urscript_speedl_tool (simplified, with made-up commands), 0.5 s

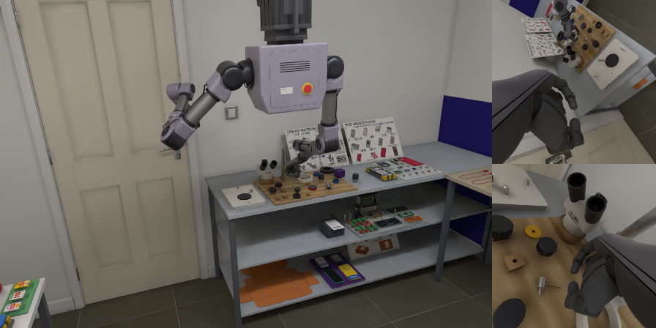R 242 790 1990, 1 100 0, -72 0 69, 4, tips 15 33 109, 22 60 110, 5 44 74, -11 40 66, -27 37 59. L -319 427 1821, -35 90 25, -89 -23 -40, 6, tips 15 -32 108, 22 -61 109, 5 -44 74, -11 -40 66, -27 -38 60. Base. Camera 1639, -2 33 94, 100 5 0

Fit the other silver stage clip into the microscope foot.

right: speedl(in_tool([0.009, 0.001, 0.025, 0.00, 0.03, 0.06]), a=5)
right: rq_move(243)
right: set_thumb([0.000, 0.000, 0.000])
right: set_index([0.000, 0.000, 0.000])
right: set_middle([0.000, 0.000, 0.000])
right: set_ring([0.000, 0.000, 0.000])
right: set_little([0.000, 0.000, 0.000])
left: speedl(in_tool([0.000, 0.000, 0.000, 0.00, 0.00, 0.00]), a=5)
left: rq_move(240)
left: set_thumb([0.000, 0.000, 0.000])
left: set_index([0.000, 0.000, 0.000])
left: set_middle([0.000, 0.000, 0.000])
left: set_ring([0.000, 0.000, 0.000])
left: set_little([0.000, 0.000, 0.000])
set_base([0.000, 0.000, 0.000])
